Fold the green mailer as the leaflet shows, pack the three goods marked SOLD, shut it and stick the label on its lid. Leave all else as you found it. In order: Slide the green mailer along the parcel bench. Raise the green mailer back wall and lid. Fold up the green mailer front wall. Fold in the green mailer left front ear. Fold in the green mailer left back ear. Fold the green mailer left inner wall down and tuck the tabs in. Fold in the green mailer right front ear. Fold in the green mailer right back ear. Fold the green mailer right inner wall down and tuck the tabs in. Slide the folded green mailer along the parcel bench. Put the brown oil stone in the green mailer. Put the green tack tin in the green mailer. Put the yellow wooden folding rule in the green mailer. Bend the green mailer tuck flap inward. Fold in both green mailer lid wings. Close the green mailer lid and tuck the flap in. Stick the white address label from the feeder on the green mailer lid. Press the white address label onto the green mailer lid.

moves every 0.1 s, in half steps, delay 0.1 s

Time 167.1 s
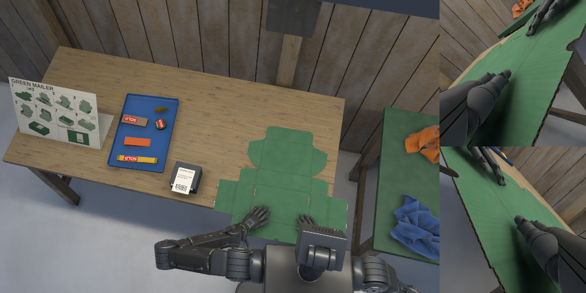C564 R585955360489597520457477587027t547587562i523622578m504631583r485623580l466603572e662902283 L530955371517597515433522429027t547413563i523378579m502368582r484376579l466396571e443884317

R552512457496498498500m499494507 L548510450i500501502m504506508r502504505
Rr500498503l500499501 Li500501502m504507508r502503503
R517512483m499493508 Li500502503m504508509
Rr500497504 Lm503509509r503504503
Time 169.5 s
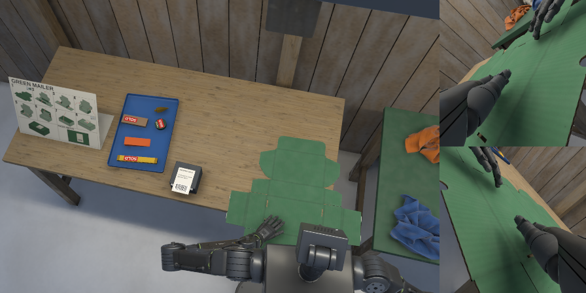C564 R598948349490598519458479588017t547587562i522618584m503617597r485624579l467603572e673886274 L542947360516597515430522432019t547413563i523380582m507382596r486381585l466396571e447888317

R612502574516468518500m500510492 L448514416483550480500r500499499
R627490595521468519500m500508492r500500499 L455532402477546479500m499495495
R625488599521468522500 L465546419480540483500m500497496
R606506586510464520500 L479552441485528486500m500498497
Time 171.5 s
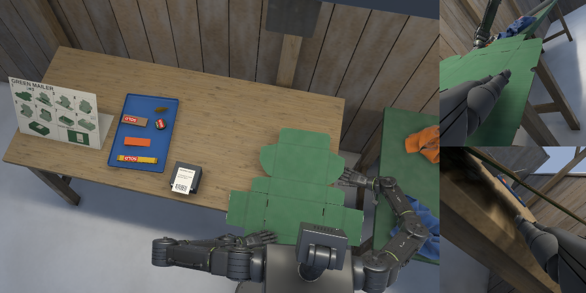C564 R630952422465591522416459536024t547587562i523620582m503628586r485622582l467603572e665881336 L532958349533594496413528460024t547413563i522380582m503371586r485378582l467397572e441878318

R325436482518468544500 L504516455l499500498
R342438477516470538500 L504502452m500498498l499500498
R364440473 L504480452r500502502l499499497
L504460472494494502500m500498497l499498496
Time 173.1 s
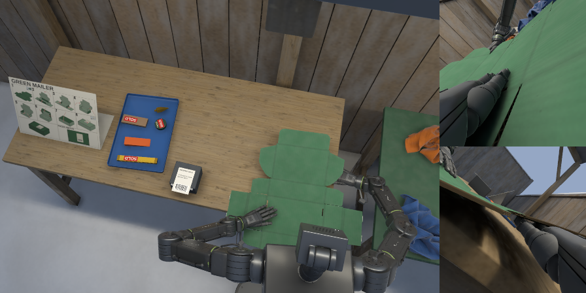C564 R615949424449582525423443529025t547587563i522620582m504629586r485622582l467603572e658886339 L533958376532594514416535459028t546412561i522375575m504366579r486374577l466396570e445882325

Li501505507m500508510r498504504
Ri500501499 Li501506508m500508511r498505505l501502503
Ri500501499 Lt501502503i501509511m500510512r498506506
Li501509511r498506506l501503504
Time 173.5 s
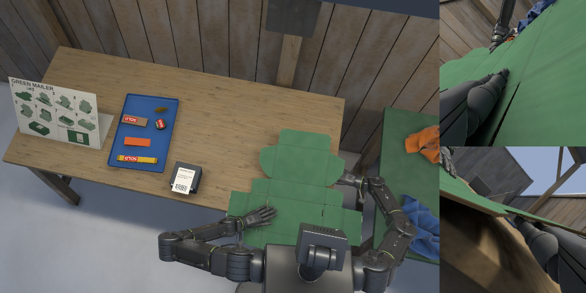C564 R615949425449582525423443529025t547587563i522620581m504629586r485622582l467603572e658886339 L533958376533593515416536459028t546411560i522375575m503366578r485374576l466395569e445882325

R413450470507476510500t499501498 Lt502503503i501510511m501510512r498507507l501504505
R416452463499476496500 L505530476t502503503i502510511r498507508
R420452455493474480500 Li502511511m501510512r498507508
R421452446488472469500t499502498i500500501 Lt500502503i502510510m501511512r498508509l501504504
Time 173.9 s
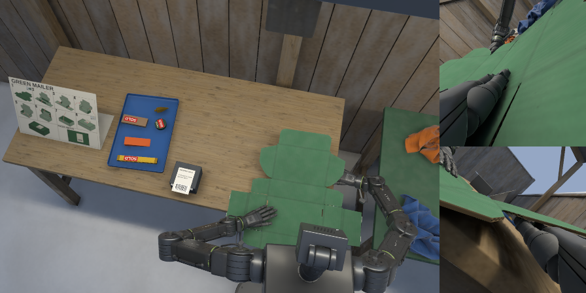C564 R615949424451584524421446529026t547587563i522621581m504629586r485622582l467603572e659885338 L533958377533593515416536459028t546413562i522376577m503367580r485376577l466396570e445882325

R423454435480470470500 Lt503502503i502509510m501513514
R427450414462464478500t499501498 Li502509510m501514514r498508509
R431446397446460490500t502500499 Lt501501502i501509510
R440440388445458496500 Li501510511m500514514r498508509l501503504
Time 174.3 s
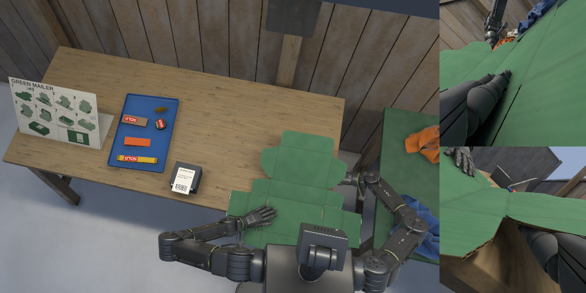C564 R614946419468594509410467529024t543589562i522621581m504629586r485622582l467603572e665876340 L533958377533593515416536460027t547413563i523378579m504368582r485377579l467397571e445882325

R448440385453462497500 Li501511511m500515514
R458440385466466495500 Lt501501501i501512512r497508509
R466444386477472492500 Lt502502501m499515515l500503503
R472454394487478489500t505499499 Lr497509510
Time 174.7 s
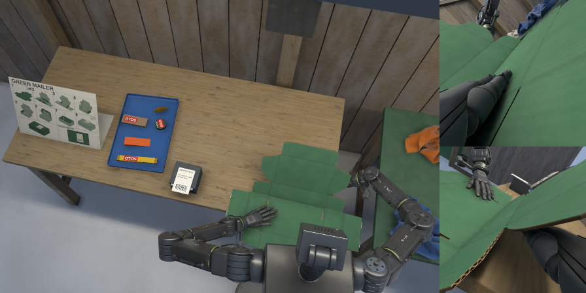C564 R613939406475595479405481526023t542589562i522621581m504629586r485622582l467603572e668867341 L533958376534593515416537460027t547414564i523378580m505369583r486377580l467397572e445882325

R478464402495482486500t508497499 Lt501501500i500512512
R480474413497484485500t509497500 Lt501500500m498516515r496510510
R482484419498486484500 Lt499499500i499512512
R483496423504492485500 Lt501500499
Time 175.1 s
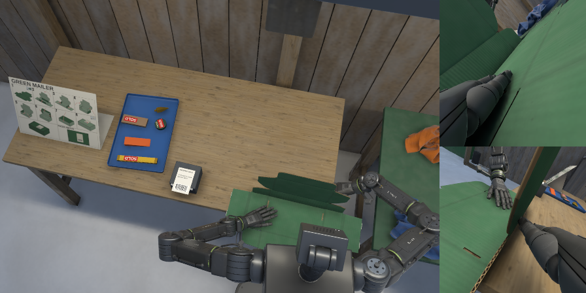C564 R614934393485595473403491522023t543589562i522621581m504629586r485622582l467603572e675860336 L533957376534593515416537460027t547414564i523379580m505369584r486377580l467397572e445882325

R484508427511500487500t508497500 Lt500500499m498517515r497510510
R486516433515504489500t507497501 Lt500500499i500512511r497511510l501502502
R487524442516508491500t506497501 Lt500499500m498518516
R490530450514508492500 Lr497511511
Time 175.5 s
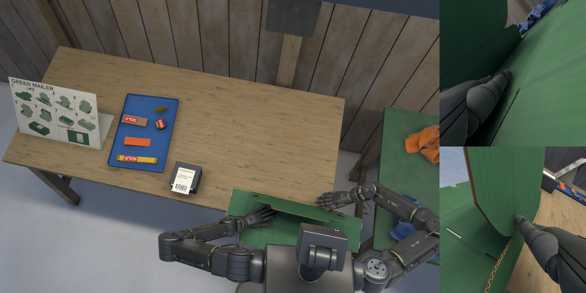C564 R613934384493597477402499522025t548587562i522621581m504629586r485622582l467603572e679857330 L533957376534593515416537461026t547413563i522379581m504370584r485378581l466398572e445882325

R492534459514510495500 Li500512511
R494534465511508495500
R497532472509508496500 Lm499518516r498510510l501501501
R495528476506506495500t501500500 Li501513511r498511510
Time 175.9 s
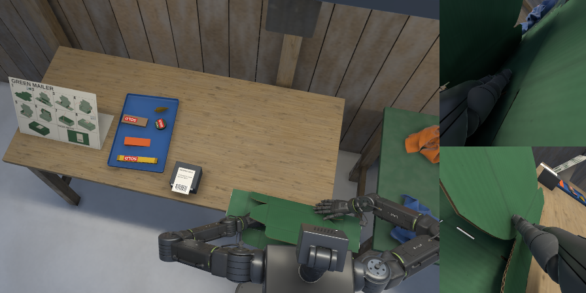C564 R611939377495599485404499527027t551586563i522621581m504629586r485622582l467603572e681857326 L533957376534593515416537461025t547413563i522379581m503370584r485378581l466398573e445882325

R496526481505506496500i500497503 Lm499519516
R497522485i501497503 Ll501500501
Ri501498502 Li501513512m499519516
Rt497500501 Li501514512
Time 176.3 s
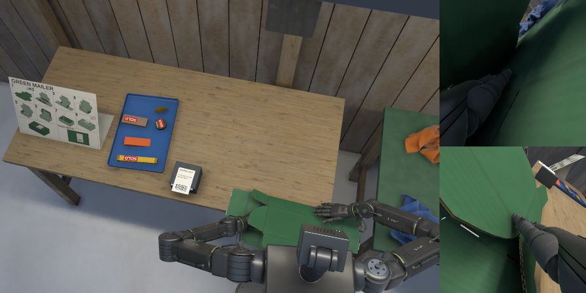C564 R610941375493599488405497531027t551586561i522622579m504629586r485622582l467603572e682858324 L533957376534593515416537461025t547413563i522380581m503371585r485378582l467398573e445882325

Rt496501501i501497503 Lm499519516
Rt497500502i501496504 Li501513512r499510510l499500500
Rt497500502i502496504 Li501514512
Rt497500502i502495505
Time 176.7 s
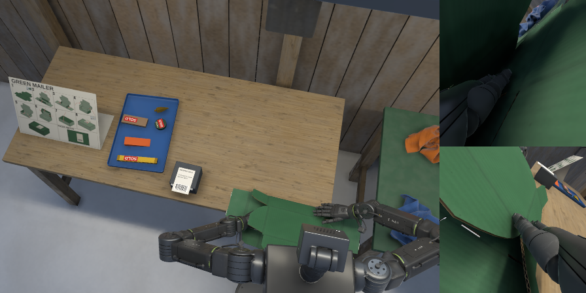C564 R610941375492599488405496531027t551586561i521623578m504629586r485622582l467603572e682858324 L533957376534593515416537461025t547413563i522380581m503371585r484378582l467397573e445882325

Rt496501502i502494506 Li501512512l500500499
Rt495501502i502494507
Ri502493508 Li502513512m500520517
Rt491502502i503493508 Li502512512r499510509
Ri503494507 Li502512511l500499498
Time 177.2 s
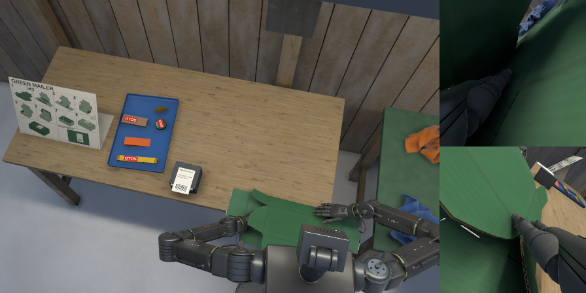C564 R610941375492599488405496531027t551586562i521622580m504629586r485622582l467603572e682858324 L533957376534593515416537461025t547413563i522379582m504371585r485378582l467398573e445882325

Ri503495505 Li502513512r500510509l500499498
Ri504495506 Li501515513l499499497
Rt491503501 Li501513512l499499497
Lr499510510l499498496
Rt489503501i504494507 Li502513511l499498495
Rt488504501 Ll499497494
Rt487504501i505494507 Li502512511l500498497
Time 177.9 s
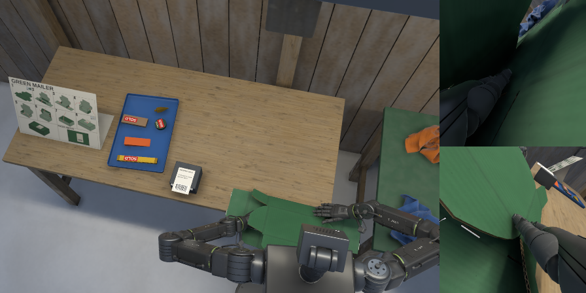C564 R610941374492599489405496531027t550586562i521622580m504629586r485622582l467603572e682858324 L533957376534593515416537461025t547413563i522380582m504371585r485378582l466397572e445882325

Ri505493507 Lm499521517l500499499
hold
Rt487503502i505493507 Li501512511m499521518
Ri506493507
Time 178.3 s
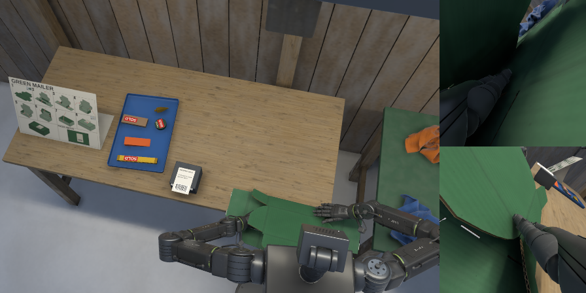C564 R610941374492599489405496531026t550586562i521622580m504629586r485622582l467603572e682858324 L533957376534593515416537461025t547413563i523379581m504371585r485378582l466396571e445882325

Rt486503502
Ri506492508 Lr500511510
Rt485504501
Rt484504501 Lm499521517
hold
Rt483504501i507492508
Ri507491508 Lm499522517
Rt482505501i507491509
hold
Rt481505500
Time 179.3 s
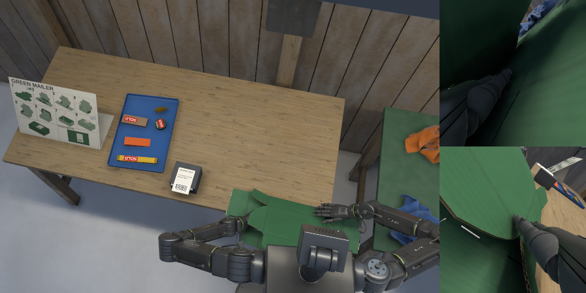C564 R610941374492599489405496531026t550586562i521621580m504629586r485622582l467603572e682858324 L533957376534593515416537461025t547413563i522380582m504371585r485378582l466396570e445882325

Rt482505501 Lm499522518
Rt481505500i508491509 Li501512510
Rt482504500
hold
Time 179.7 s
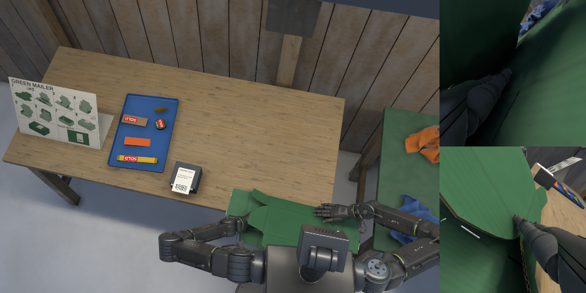C564 R610941374492599489405495531026t549587562i522621581m504629586r485622582l467603572e682858324 L533957376534593515416537461025t547413563i522380581m504371585r485378582l466396570e445882325

Rt481504500i508490509 Li501512511
Rt480505500 Li501513511
Rt483504500
Rt503500500
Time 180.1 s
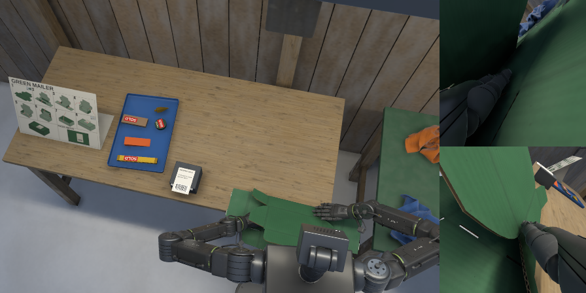C564 R610941375492599489405496532022t533590562i523621581m504629586r485622582l467603572e682858324 L533957376534593515416537461025t547413563i523380581m504371585r486378582l466396570e445882325

Rt508499500
Rt508498500
Rt508498500 Li501512512r499511510
Rt506498500i506490509 Lm498523519
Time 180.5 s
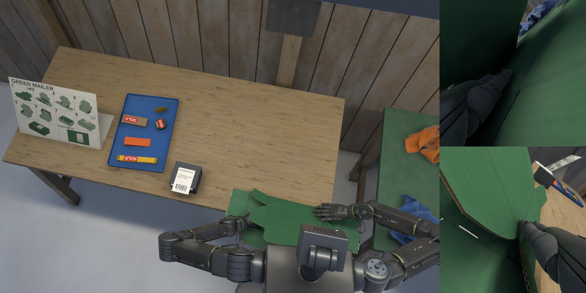C564 R610941375492599489405496532023t541589563i524621581m504629586r485622582l467603572e682858324 L533957376534593515416537461025t547413563i523380581m504371585r486378582l466396570e445882325

Rt506498500
Rt505498500i505490508 Li501511511r499511511
Rt505498500i504491508
Rt505498500i504490509 Li501511510m498522518
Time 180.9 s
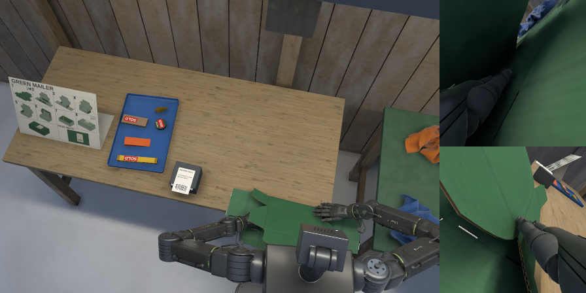C564 R610941375492599489405496532024t544588562i524620581m504629586r485622582l467603572e682858324 L533957376534593515416537461025t547413563i523379582m504371585r485378582l466396570e445882325

Rt505498500i503490509 Li500512511
Lr499510510
Li501511510
Rt504498501i503490510 Li501511510
Ri502490510 Lr498510509
hold
Rt504498501i502492508
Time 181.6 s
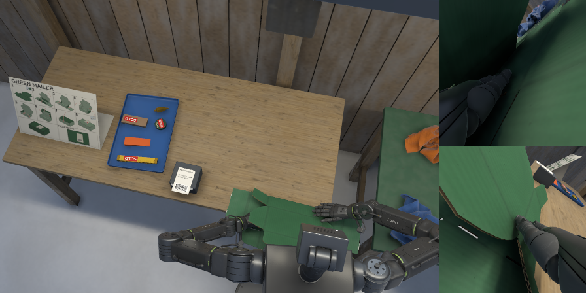C564 R610941375492599489405496532024t547588562i524620582m504629586r485622582l467603572e682858324 L533957376534593515416537461025t547413563i523380581m504371585r485378582l466396570e445882325

Lr499511510
Rt504498501i502492508
hold
Rt503498502
Rt504497502
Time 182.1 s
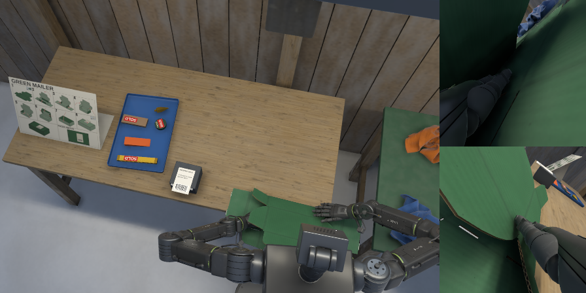C564 R610941375492599489405496532024t547588562i523620582m504629586r485622582l467603572e682858324 L533957376534593515416537461025t547413563i522380581m504371585r485378582l466396570e445882325

Ri501492508 Lm498522517
hold
hold
Lm498523518
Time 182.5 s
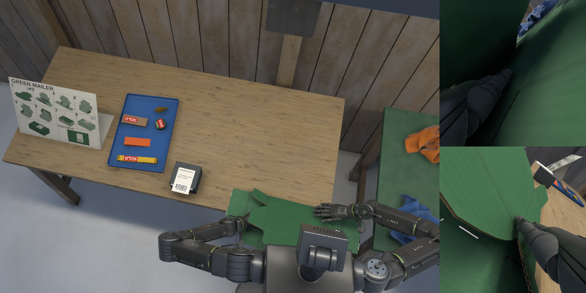C564 R610941375492599489405496532025t547587562i523620582m504629586r485622582l467603572e682858324 L533957376534593515416537461025t547413563i522380581m504371585r485378582l466396570e445882325

Ri501492507
Rt503498501i501493507
hold
hold
Rt503498502 Lm499523518
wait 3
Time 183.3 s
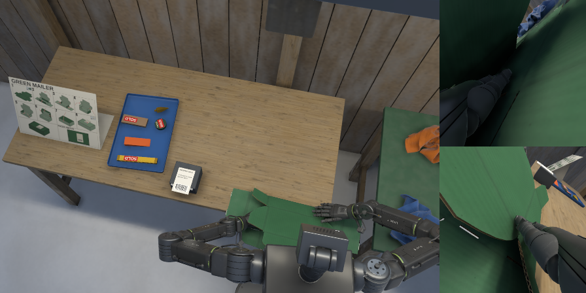C564 R610941375493599489405496532025t547587562i523620582m504629586r485622582l467603572e682858324 L533957376534593515416537461025t547413563i522380581m504371585r485378582l466396570e445882325

Ri501493507 Lr500510511
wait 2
Lm499523519
Ri502493506 Lr499510510
Lr500511510
Ri502494506 Lr499510509
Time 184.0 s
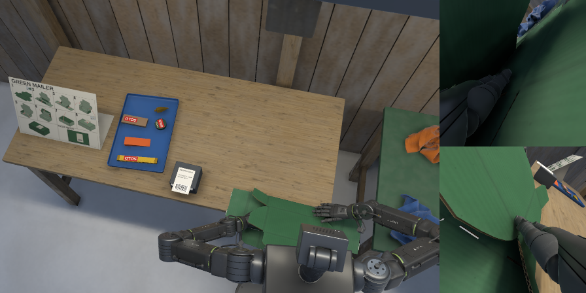C564 R610941375493599489405496532025t547587562i522620582m504629586r485622582l467603572e682858324 L533957376534593515416537461025t547413563i522380582m504371585r485378582l466396570e445882325

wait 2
Ri501493507 Lr500509508
Li501510509m499523518r500509508
Lr500509508
Lr499508507
Lr499507506
Lr499506505
Lr499506504
Lm499523517r499505503
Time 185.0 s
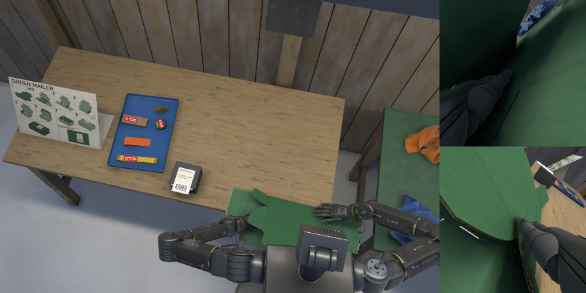C564 R610941375493599489405497532025t547587562i522620581m504629586r485622582l467603572e682858324 L533957376534593515416537461025t547413563i522380582m504371586r485378582l466396570e445882325

Li501510510r499505503
Lr499506504
Lr499502502
Lm498524519r499505506
hold
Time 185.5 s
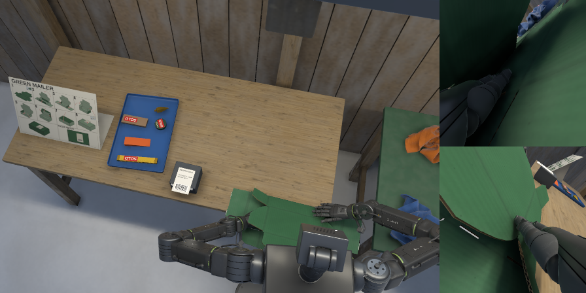C564 R610941375493599489405497532025t547587563i522620582m504629586r485622582l467603572e682858324 L533957376534593515416537460026t547413563i523379580m504370584r485378580l466396570e445882325

hold
Lm498525520r499506507
hold
Li500512512
Lm498526520r500506506
Lr500507507
Lm498526521
Lr500505506
Ri501494507 Li500512511
Lm497526520r500506507
Lr500507508
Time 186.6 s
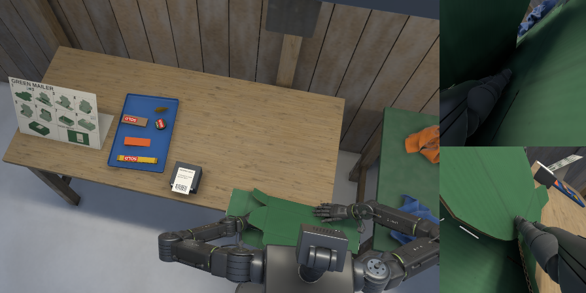C564 R610941375493599489405497532025t547587563i522620582m504629586r485622582l467603572e682858324 L533957376534593515416537461025t547413563i523379581m504370585r485378581l466396570e445882325

hold
Ri502493507 Lm498526520
Lr500506507
Lm498527520r500506506
Rt502498501
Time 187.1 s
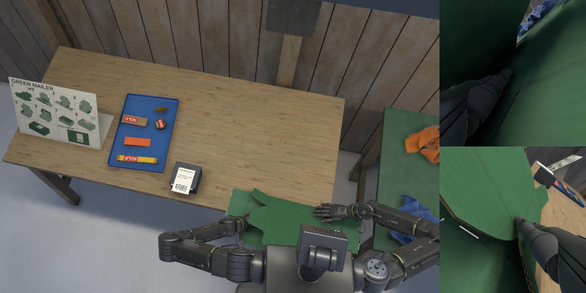C564 R610941375493599489405496532025t547587563i522620582m504629586r485622582l467603572e682858324 L533957376534593515416537461025t547413563i522379581m504371585r485378581l466396570e445882325

Ri502495506 Lr500507506
hold
Rt504498501i502495505 Lr501506506
Rt505497501i502494506 Lr501506505
Rt504498501 Lr501506505
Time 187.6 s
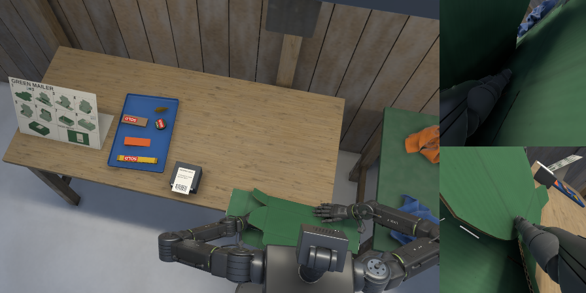C564 R610941374493599489405496532025t547587562i522621582m504629586r485622582l467603572e682858324 L533957376534593515416538461025t547413563i522380582m503371586r485379582l466396570e445882325

Ri502495505 Lr501506505
Rt504498501 Li501511510r501505504
Rt503498501 Lr501505503
Ri502494506 Lr501504502
Lr501503502
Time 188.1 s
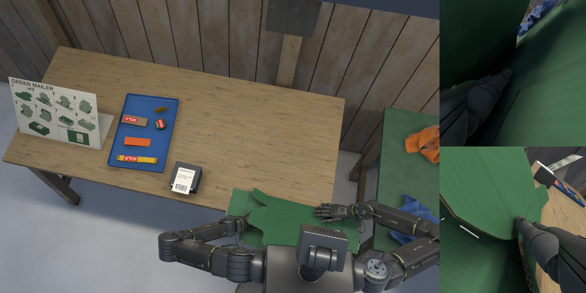C564 R610941375493599489405497532025t547587562i523621581m504629586r485622582l467603572e682858324 L533957376534593515416537461025t547413563i522380581m503371585r485378582l466396570e445882325

Rt504498501 Lr501503502
Li500511510r500501501
Rt503498502
Rt502498502 Lr501504505
Rt501498502i501494506 Lm498527520
Rt499499502
Rt501498502
Rt502498502 Lr500505505
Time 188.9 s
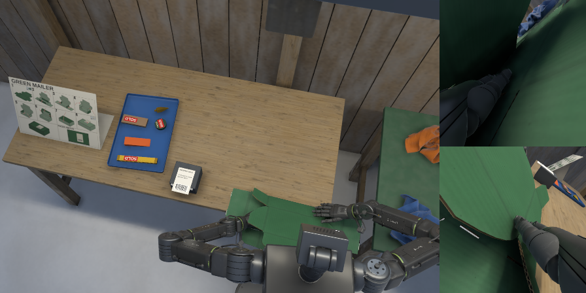C564 R610941375493599489405497532026t547587562i522620581m504629586r485622582l467603572e682858324 L533957376534593515416537460025t547413563i523379581m504370585r485378581l466396570e445882325

Ri502494506 Lr500505506
Li500511511m498528520r500503504
hold
Rt501499501 Lm498528521r501506506
Li500512511
hold
Rt500499502i502494507 Lr500505506
R508504487497500492500
R511492477495504494500t499499502
R515482484491502494500t499500501i502494506 Lr501506507
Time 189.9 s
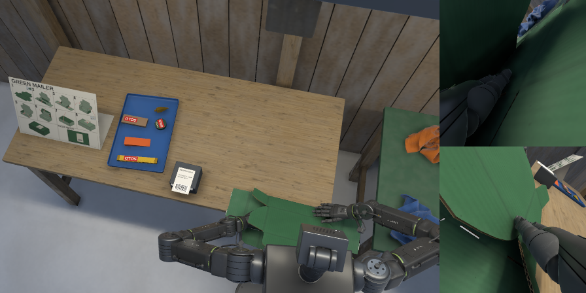C564 R610941374493599488405497532026t546587563i522621581m504629586r485622582l467603572e682858324 L533957376534593515416537461025t547413563i523379581m504371585r485378581l466396570e445882325

R518474501488496497500t499500501i503493507
R522472523486490501500
R524472542484488505500t500501499i504495505 Lr500506506
R520476547484486509500t502501499 Li500512511r500505506
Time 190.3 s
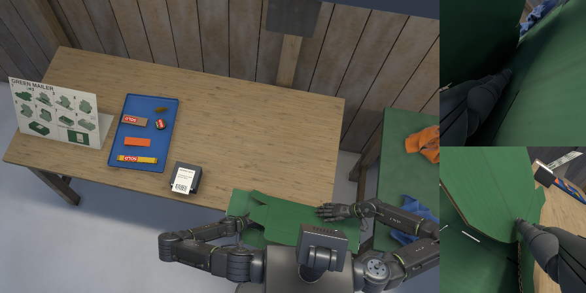C564 R612937374493598483405499532023t545587564i523616586m504629586r485622582l467603572e683856323 L533957376534593515416537461025t547413563i523379581m504371585r485378581l466396570e445882325

R514482549484488512500i501499501 Lr500506506
R509492546489492513500i500500499
R504500542496496515500t501500500i499502497
R496506535499500516500i498505495 Lr500507507
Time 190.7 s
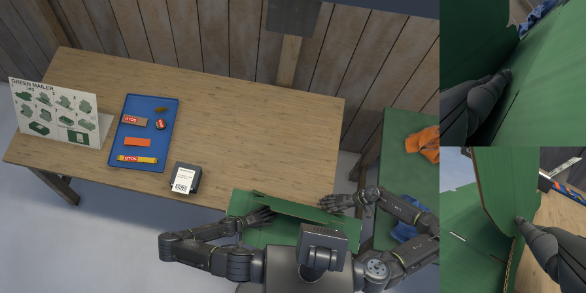C564 R614933383488596474404496526022t546587563i525614588m504629586r485622582l467603572e680857328 L533957376534593515416537461025t547413563i523379581m504371585r485378581l466396570e445882325

R490508530501500514500i498506494
R488512534499498513500t501500500
R486514545499494513500t500500499 Lm498527520r501507507
R486512538t499500500
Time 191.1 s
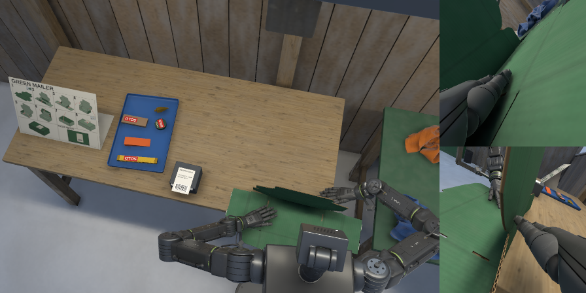C564 R615934390481595474405488528025t548587563i523620582m504629586r485622582l467603572e677861331 L533957376534593515416537461025t547413563i522380581m504371585r485378581l466396570e445882325

R483506517t498501500
Rt495502500
R477496482t499501500
hold
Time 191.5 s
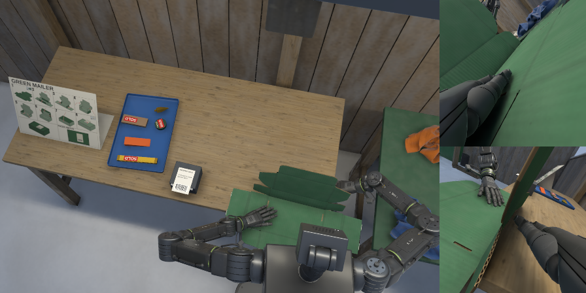C564 R616936398478594474405486529024t546588563i522620581m504629586r485622582l467603572e673864336 L533957376534593515416537461025t547413563i523380581m504371585r485378581l466396570e445882325

hold
Rt499500500
Rt501500500
R472496476
hold
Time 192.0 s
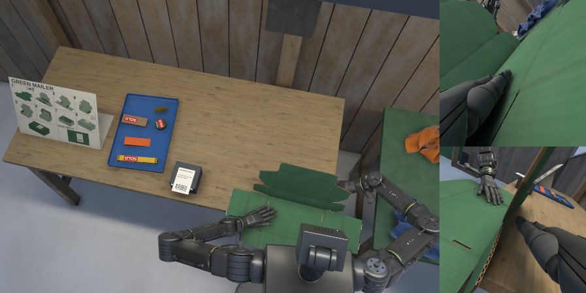C564 R616936398478594474405486529024t546588562i522620581m504629586r485622582l467603572e673864336 L533957376534593515416537461025t547413563i523380581m504371585r485378581l466396570e445882325

hold
Lr500507508
hold
hold
Rm500501498 Li500511511r500506506
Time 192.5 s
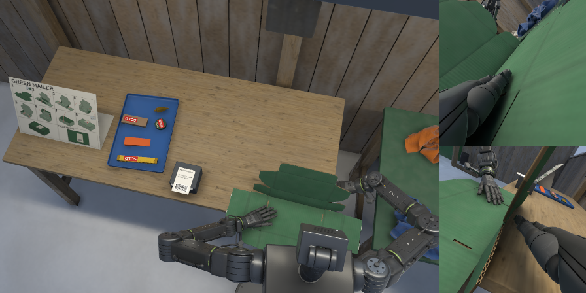C564 R616937398478594474405486529025t547587562i522620581m504629586r485622582l467603572e673864336 L533957376534593515416537461025t547413563i523380581m504371585r485378582l466396570e445882325

Rt511490506i499495506m500499501r500499501 Lr500507507
Rt519467521i497486514m499491509r501494506l501499502
Rt508442535i496478518m499474516r503486512l503497504 Lm497526520
Rt477425537i497478515m499469515r504481514l506492509 Li500510510r501508507
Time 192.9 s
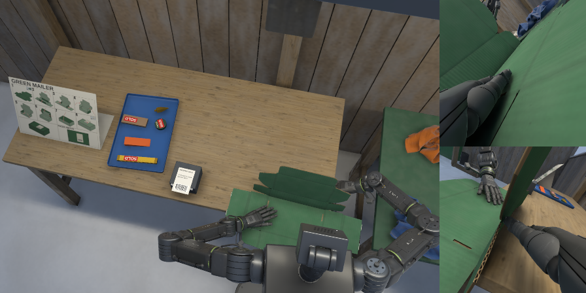C564 R616937398478594474405486529034t562571573i521612591m504622593r485618586l467603572e673864336 L533957376534593515416537461025t547413563i523379581m504371585r485378581l466396570e445882325

Rt449428526i498483509m500472508r503477513l508486512
Rt449442518i499489505 Lm498526520
Rt446460500r501489505 Lr501508508
Rt469478490 Li500510510r501507508
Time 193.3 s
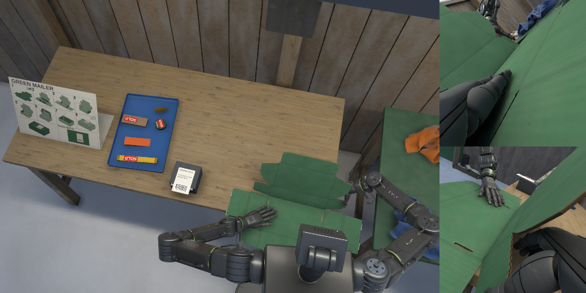C564 R615937397478594473405486529081t523495605i518591603m503591605r489594601l475590584e673864336 L533957376534593515416537461025t547413563i522379581m504370585r485378581l466396570e445882325

Rt481488492l501499501
Rt502502501 Lm498527521r500509509
R485492476t511511506i500492501m500496500r500495500l501497502 Lr500508509
R520492470495488506500t512517507i500487501m500490500r500490500l501493504
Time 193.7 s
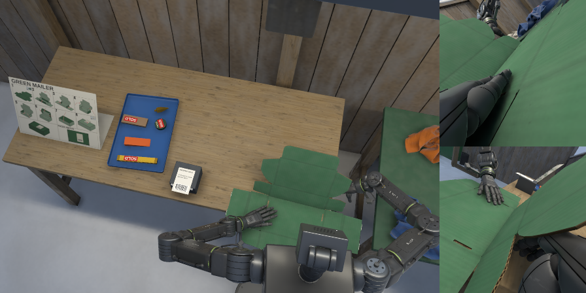C564 R616937398478594474405486529081t503483599i518589604m503590605r490590602l476588586e673864336 L533957376534593515416537461025t547413563i522379581m504370585r485378581l466396570e445882325

R557490463492486509500t506516504i500486501m500487500r500489500l501491504 Lr501509509
R582490457485486511500t503513501i500488500m500488500r500489500l500490504 Lm498527520r501508508
R588488450484484512500t501512500i500489500m500488500r500488500l500491503 Li500510509
R583484444484484512500t500511500i500496500m500488500r500488500l500491502
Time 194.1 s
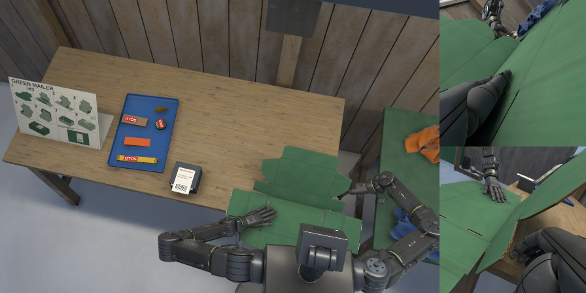C564 R630936396477592470405486529059t513502605i518571605m503576605r490577602l477577591e675863333 L533957376534593515416537461025t547413563i522379581m504371585r485378582l466396570e445882325

R575482433490488507500t500509500i500496500m500495500r500495500l500493501 Li500511509m498527520r501508508
R562480415503496498500t500503500m500496500r500495500
R541478398516502488500t500503500m500498500l500497500 Li500512510
R516478387523506483500t500504500i500497500r500498500 Li500510510
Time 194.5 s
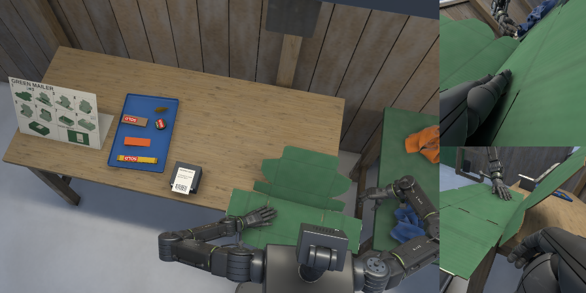C564 R648934387477592467406487531043t513511605i518566605m503567605r490567602l477569592e680861326 L533957376534593515416537461025t547413563i522380581m504371585r485378582l466396570e445882325

R486478383523506483500t500499500i500499500l500501500 Li500510509r501508508
R457484388516506488500t500501500l500500499
R433492398508506491500 Li500511510
R411500419506506491500t500501500l500499500 Li501510510
